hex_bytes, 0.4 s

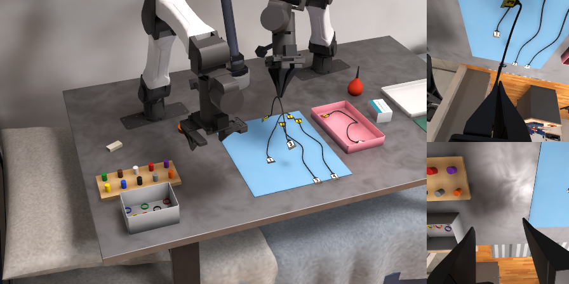R -24 800 1098, 3 100 -7, 88 0 47, 75. L 162 743 1226, 4 84 -53, 97 9 21, 2. Camera 919, 0 59 81, 100 1 0

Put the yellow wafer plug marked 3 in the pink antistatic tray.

800800800800800800000834C736CF6F687576EFA2
